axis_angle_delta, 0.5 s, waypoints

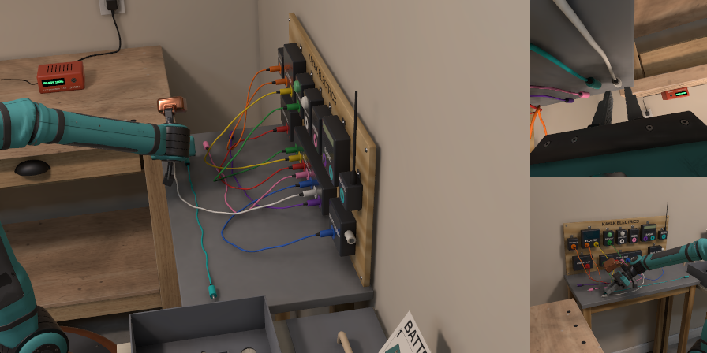R 362 450 36, -14 81 -57, -98 -18 0, 22. Camera 698 -1391 1088, -4 85 -52, 100 3 -3

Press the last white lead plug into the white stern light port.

position: -0.2 0.9 -2.2
